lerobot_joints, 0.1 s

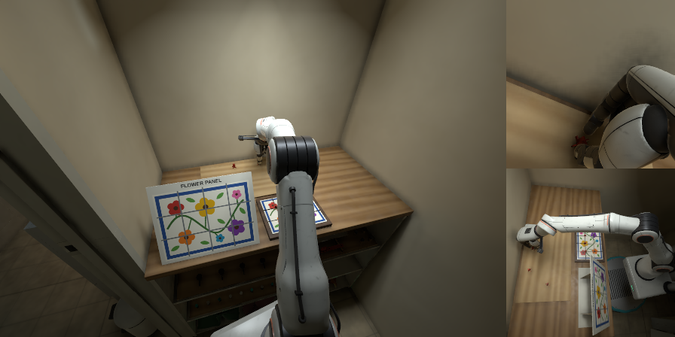R joints 19 38 74 -11 35 -5, 802 -244 899, 0 0 -100, 93 -37 0, 6, tips 21 47 176, 22 86 179, 9 62 105, -14 57 93, -30 55 84. Torso joints 438. Base. Camera 22 122 1517, 72 -30 -62, -39 -92 0
{"j1.pos": 19.5, "j2.pos": 38.4, "j3.pos": 74.0, "j4.pos": -11.2, "j5.pos": 35.2, "j6.pos": -5.5, "grip.pos": 4, "thumb_x.pos": 21.2, "thumb_y.pos": 47.2, "thumb_z.pos": 176.4, "index_x.pos": 21.9, "index_y.pos": 86.2, "index_z.pos": 178.6, "middle_x.pos": 9.2, "middle_y.pos": 62.0, "middle_z.pos": 105.4, "ring_x.pos": -14.4, "ring_y.pos": 56.7, "ring_z.pos": 93.3, "little_x.pos": -30.1, "little_y.pos": 55.4, "little_z.pos": 84.4, "t1.pos": 438.2, "forward.pos": 0.0, "left.pos": 0.0, "turn_left.pos": 0.0}

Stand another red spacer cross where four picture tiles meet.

{"j1.pos": 19.5, "j2.pos": 38.4, "j3.pos": 74.1, "j4.pos": -11.1, "j5.pos": 35.1, "j6.pos": -5.4, "grip.pos": 2, "thumb_x.pos": 21.2, "thumb_y.pos": 49.2, "thumb_z.pos": 176.4, "index_x.pos": 22.9, "index_y.pos": 82.2, "index_z.pos": 177.6, "middle_x.pos": 9.2, "middle_y.pos": 62.1, "middle_z.pos": 105.4, "ring_x.pos": -14.6, "ring_y.pos": 57.0, "ring_z.pos": 93.4, "little_x.pos": -29.9, "little_y.pos": 55.4, "little_z.pos": 84.1, "t1.pos": 438.2, "forward.pos": 0.0, "left.pos": 0.0, "turn_left.pos": 0.0}
